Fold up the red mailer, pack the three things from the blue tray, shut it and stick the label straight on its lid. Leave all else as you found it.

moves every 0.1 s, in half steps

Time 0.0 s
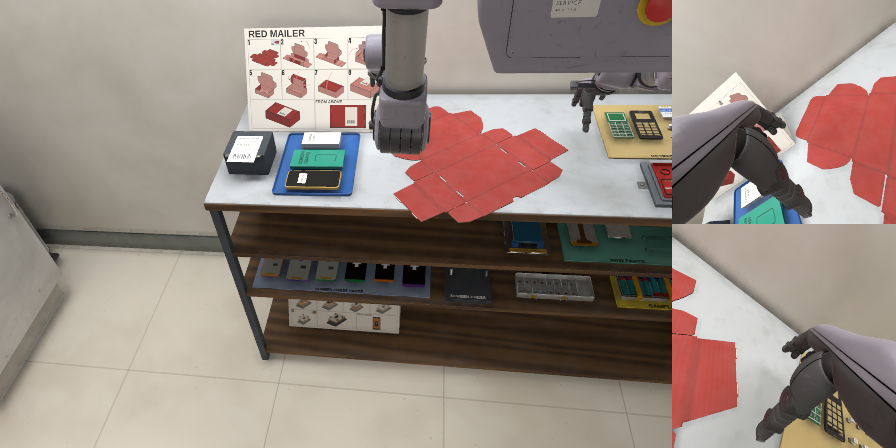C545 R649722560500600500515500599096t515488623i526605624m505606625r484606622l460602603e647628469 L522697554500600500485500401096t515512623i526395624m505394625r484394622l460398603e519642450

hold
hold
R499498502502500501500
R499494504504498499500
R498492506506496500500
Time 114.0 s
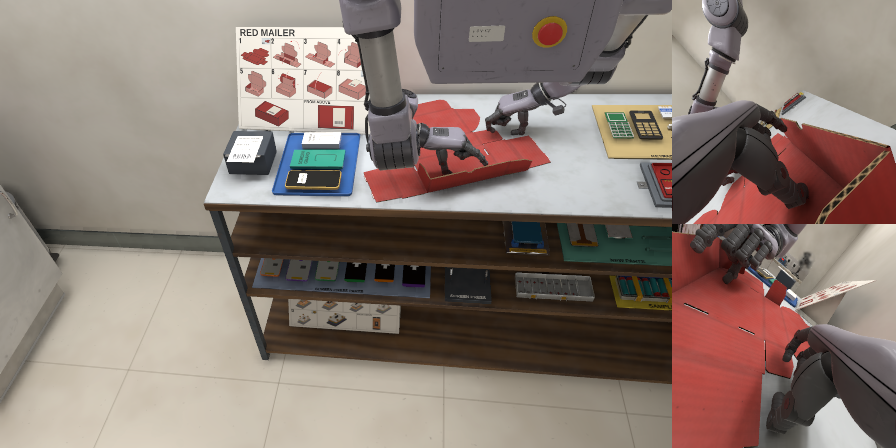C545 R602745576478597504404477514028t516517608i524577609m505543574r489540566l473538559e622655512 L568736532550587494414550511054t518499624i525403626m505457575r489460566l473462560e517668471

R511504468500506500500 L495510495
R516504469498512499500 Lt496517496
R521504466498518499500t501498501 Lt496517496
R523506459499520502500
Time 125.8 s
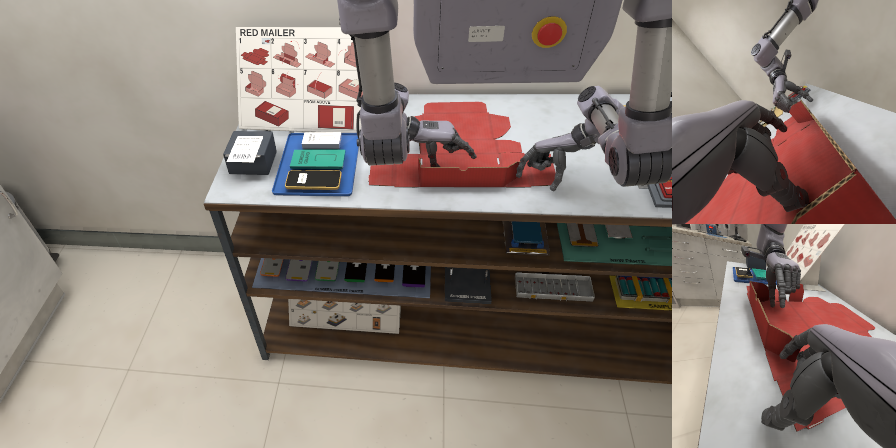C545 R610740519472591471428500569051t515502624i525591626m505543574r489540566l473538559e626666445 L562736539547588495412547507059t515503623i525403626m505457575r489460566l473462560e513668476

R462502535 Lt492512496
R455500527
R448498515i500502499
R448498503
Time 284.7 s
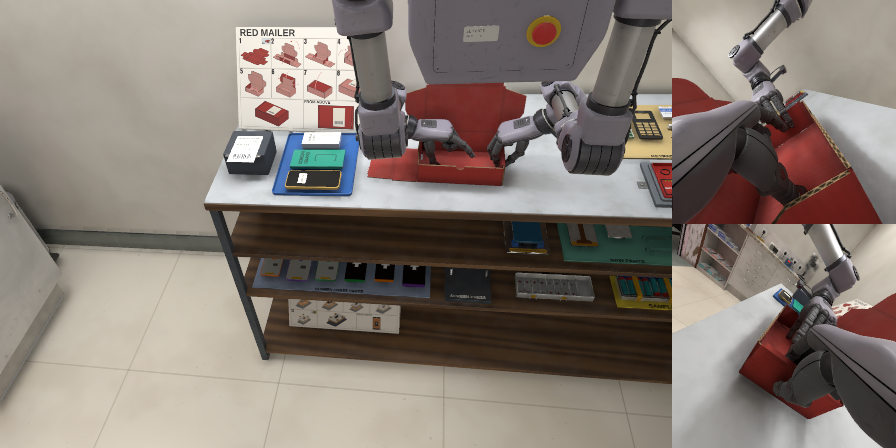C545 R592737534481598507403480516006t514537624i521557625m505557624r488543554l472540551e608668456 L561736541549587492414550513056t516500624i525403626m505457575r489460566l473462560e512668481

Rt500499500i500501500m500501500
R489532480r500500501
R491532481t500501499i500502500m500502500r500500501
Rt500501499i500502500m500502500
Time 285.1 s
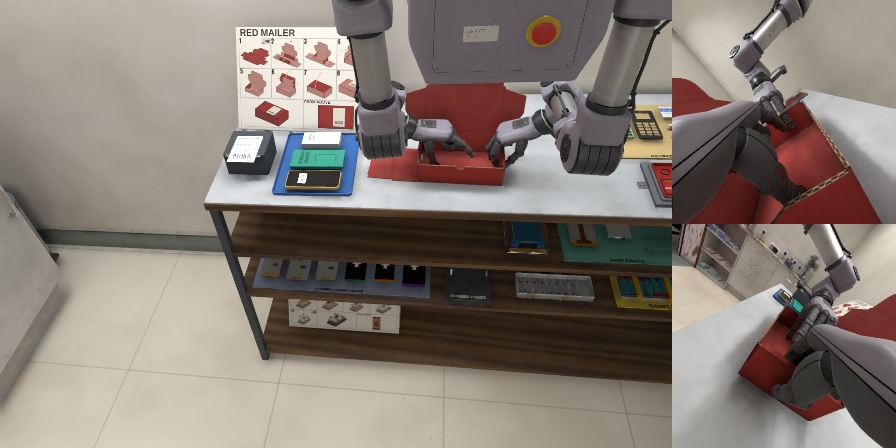C545 R591737534481598507403480516011t514532625i521558625m505558624r488543553l472540551e607668456 L561736541549587492414550513055t516500624i525403626m505457575r489460566l473462560e512668481

Rt500500499i500503500m500503500
Rm500502500
hold
Rt501502500
Rt501503500
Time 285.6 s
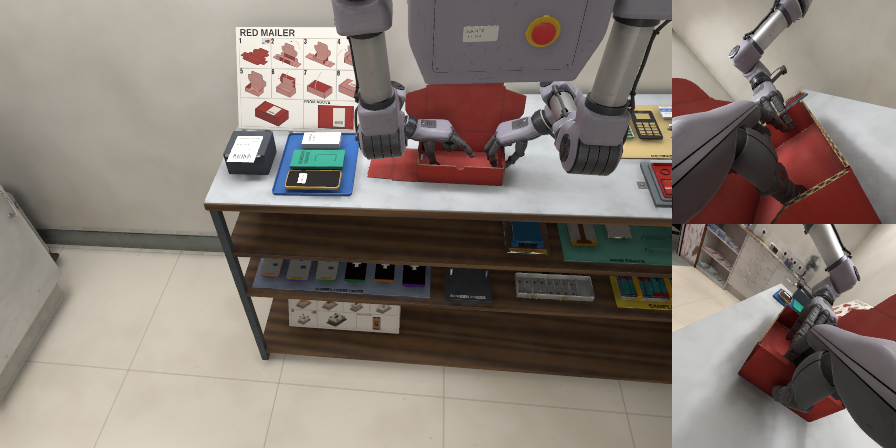C545 R591737534481598507403480516015t514531624i522561625m505561624r488543552l472540551e607668456 L561736541549587492414550513055t516500624i525403626m505457575r489460566l473462560e512668481

hold
Rr500501503
Rt501503499
Rt501504499
Rr500501504
hold
Rt501504499r500501504
Rr500501504
Rt501504499r500501504
Rr500501504
Rt501504499r500501504
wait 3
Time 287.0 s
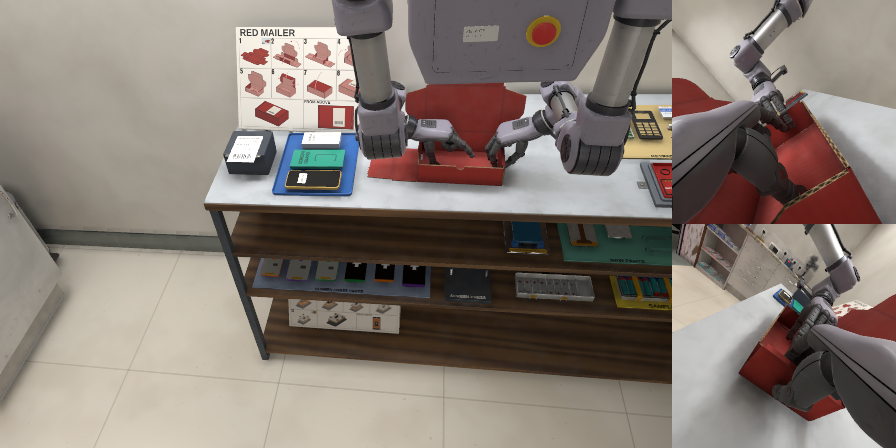C545 R591737534481598508403480516014t514532624i522561625m505561624r488543554l472540551e607668456 L561736541549587492414550513055t516500624i525403626m505457575r489460566l473462560e512668481

hold
hold
hold
hold
Rr500500504
hold
hold
hold
hold
Rt501504500
hold
hold
Rt501504499
Rr500500503
hold
Lt494515496
hold
hold
hold
Rt501504498
hold
hold
hold
hold
hold
hold
Rt502504500
hold
hold
Rt501504499
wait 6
Rr500500503
hold
hold
hold
hold
R493532481
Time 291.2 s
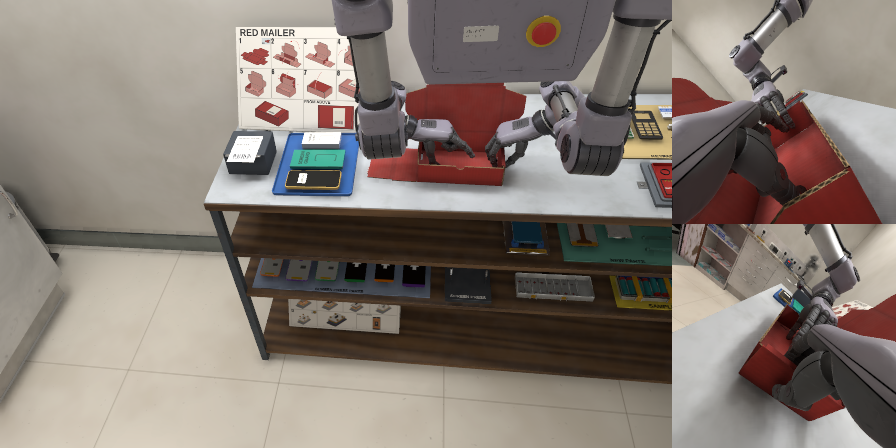C545 R591737534481598508403480516014t514532624i522561625m505561624r488543554l472540551e607668456 L561736541549587492414550513056t516500623i525403626m505457575r489460566l473462560e512668481

hold
R493534480r500501502
hold
R493534480
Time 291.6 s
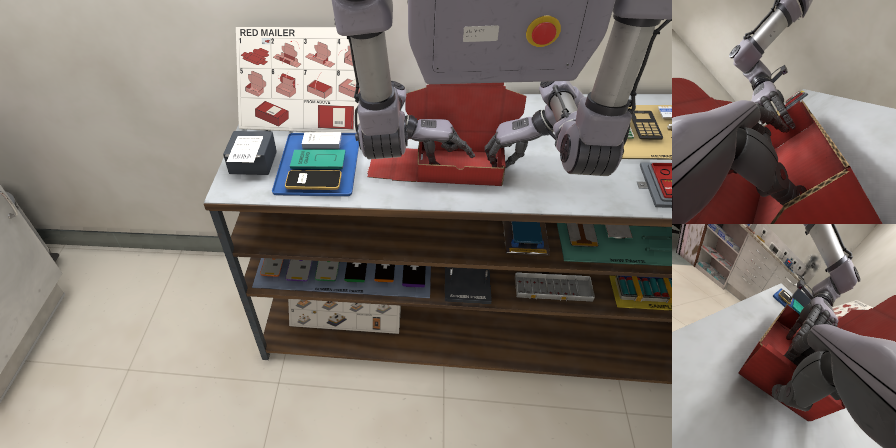C545 R591737534481598508403480516014t514532624i522561625m505561624r488543554l472540551e607668456 L561736541549587492414550513056t516500623i525403626m505457575r489460566l473462560e512668481

Rr500500503
hold
hold
R496524484
R497516487
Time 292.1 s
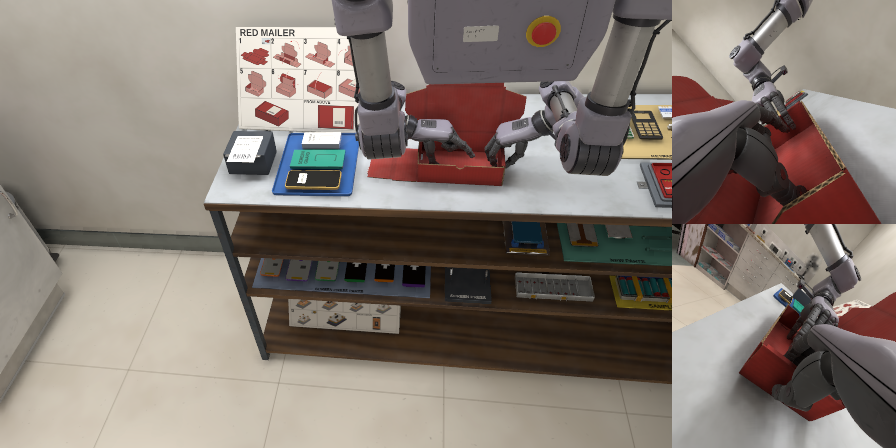C545 R591737534481598507403480516014t514532624i522561625m505561624r488543554l472540551e607668456 L561736541549587492414550513056t516500623i525403626m505457575r489460566l473462560e512668481

R498508491
R502500494
R502494501
R503490505t500503499
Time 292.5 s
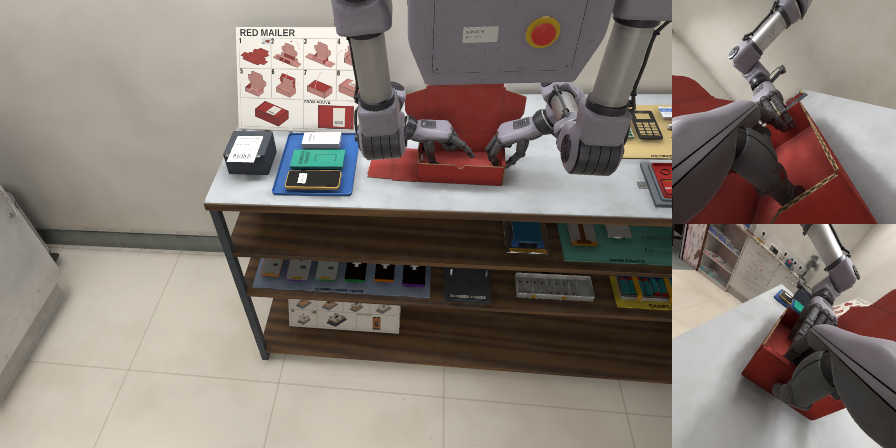C545 R592737533481598504403480517012t515534624i522561625m505561624r488543557l472540551e608668457 L561736540549587492414550513055t514500623i525403626m505457575r489460566l473462560e512669481

R502488507r500500498 Lt496515497
R501492504
Rt500501500 Lt497515497
R499500502t499500500r500500499
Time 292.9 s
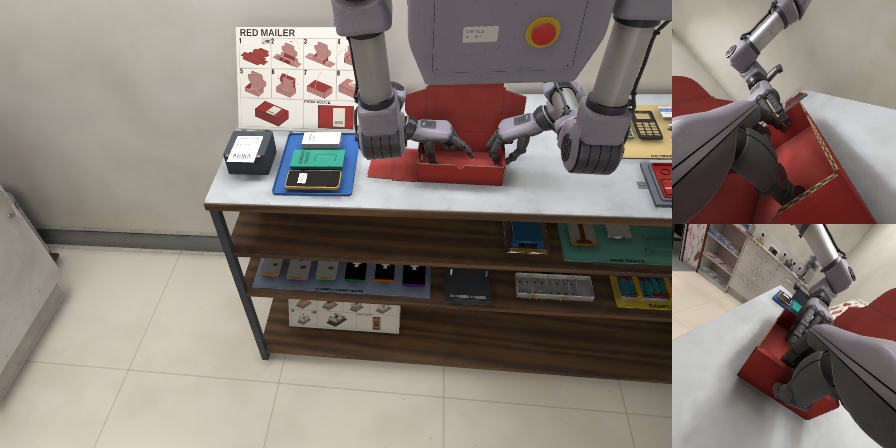C545 R592735534481598504403480517011t514535623i522561625m505561624r488543555l472540551e608668457 L561736540549587492414550513055t514500623i525403626m505457575r489460566l473462560e512668481

hold
Rt499500500 Lt497515497
Rt500499500 Lt497515497
Lt498515497
hold
Rt500499500
Rt501498500i500501500r500498504l500499503
